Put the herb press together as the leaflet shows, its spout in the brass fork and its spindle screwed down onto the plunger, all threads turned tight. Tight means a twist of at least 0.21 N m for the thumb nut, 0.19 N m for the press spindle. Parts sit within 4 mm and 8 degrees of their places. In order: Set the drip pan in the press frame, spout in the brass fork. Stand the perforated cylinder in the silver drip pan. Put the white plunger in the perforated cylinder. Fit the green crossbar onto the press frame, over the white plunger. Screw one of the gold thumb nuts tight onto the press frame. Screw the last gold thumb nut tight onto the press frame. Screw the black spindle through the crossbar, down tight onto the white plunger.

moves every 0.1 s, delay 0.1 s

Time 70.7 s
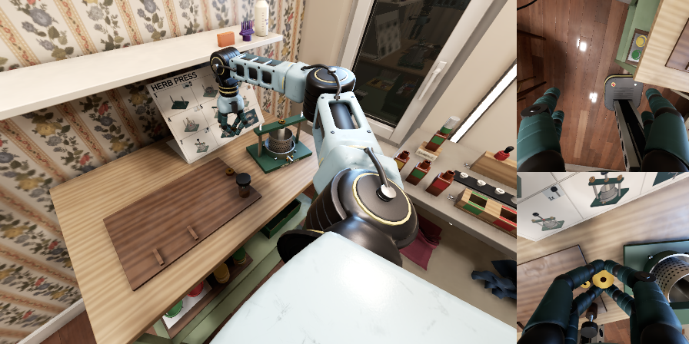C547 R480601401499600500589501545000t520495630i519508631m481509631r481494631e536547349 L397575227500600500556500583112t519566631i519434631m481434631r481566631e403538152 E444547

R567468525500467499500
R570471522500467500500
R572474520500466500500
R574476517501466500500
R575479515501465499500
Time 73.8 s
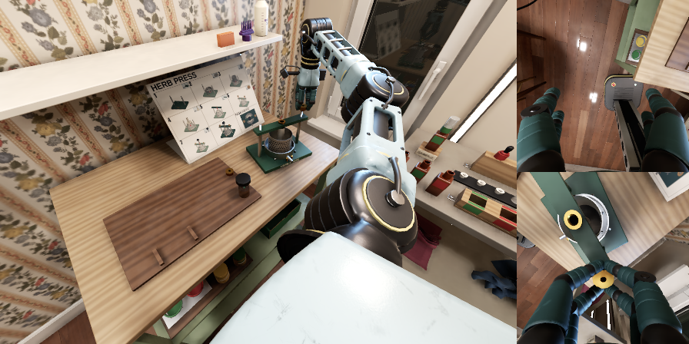C547 R540589417500600500500500600000t520495630i519508631m481509631r481494631e557548343 L397575227500600500556500583112t519566631i519434631m481434631r481566631e403538152 E444547

R500499498
hold
hold
hold
R500498498
hold
R499498498
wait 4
R501501498
R501503499
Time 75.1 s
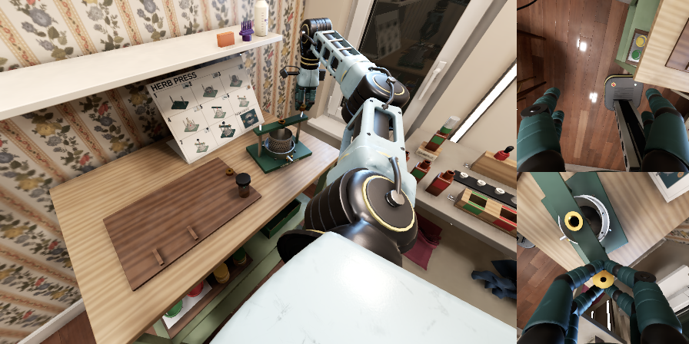C547 R540589416500600500500500600000t520495630i519508631m481509631r481494631e558548343 L397575227500600500556500583112t519566631i519434631m481434631r481566631e403538152 E444547

R501504499
R501505499
R501505498
R501506498
R500505498
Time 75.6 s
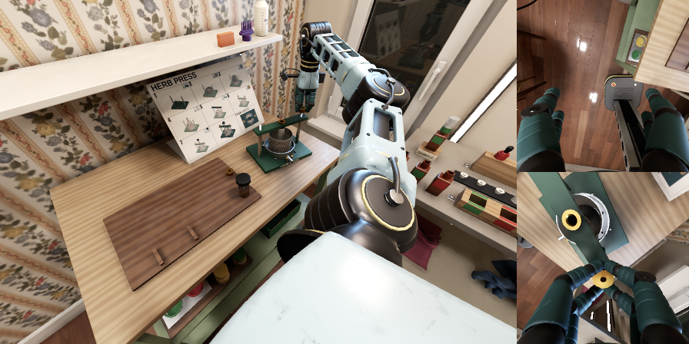C547 R540592416500600500500500600000t520495630i519508631m481509631r481494631e558549343 L397575227500600500556500583112t519566631i519434631m481434631r481566631e403538152 E444547

R500505498
R500505498
R500505499
R500504499
hold
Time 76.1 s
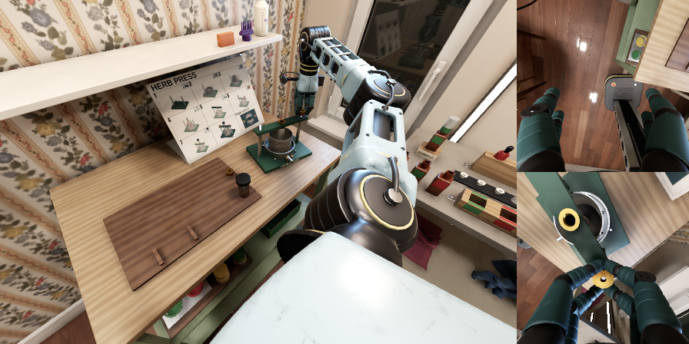C547 R540594417500600500500500600000t520495630i519508631m481509631r481494631e559549343 L397575227500600500556500583112t519566631i519434631m481434631r481566631e403538152 E444547

hold
hold
R501500499500512500500
R501500499500525501500
R501500499500546501500
R501500499500563500500
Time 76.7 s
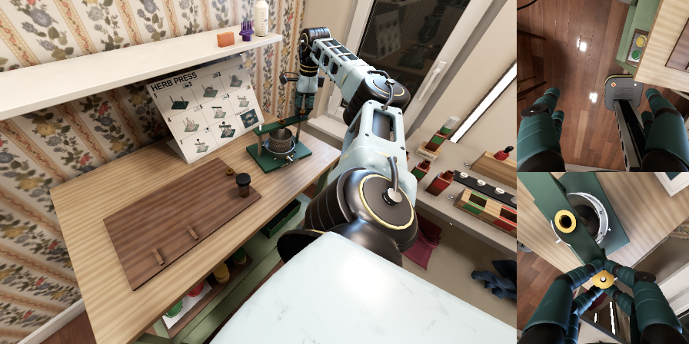C548 R540596415500600500514500599000t520496630i519507631m481509631r481495631e558552341 L396577226500600500557500582112t519566631i519434631m481434631r481566631e401541152 E444547

R501499499500575500500
R501499498500580500500
R501499498500582500500
R501499498500583500500
R501499498500583500500
